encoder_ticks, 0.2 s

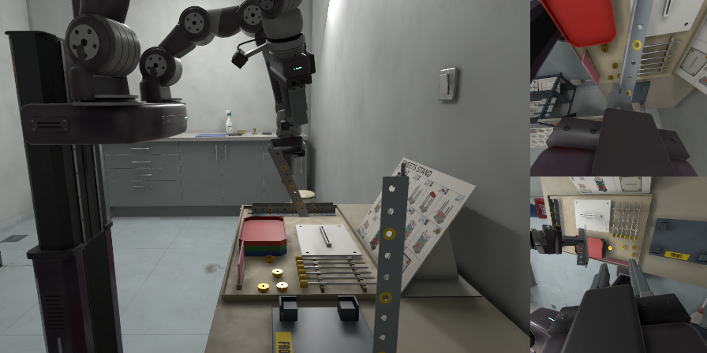R joints 12 12 22 109 40 39 -59, 430 -177 423, 16 38 -91, 28 -90 -33, 37. L joints 0 45 26 95 60 31 15, 429 86 232, -4 -44 -89, 94 -31 11, 2. Torso joints 931. Base. Camera 371 -900 444, -1 98 -20, 100 0 -1
2188,2179,2303,3290,2504,2494,1374,37,2042,2563,2339,3125,2726,2402,2215,2,931,0,0,2048

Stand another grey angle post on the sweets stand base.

2137,2140,2344,3299,2557,2498,1083,37,1999,2570,2314,3131,2754,2454,2334,0,932,0,0,2048
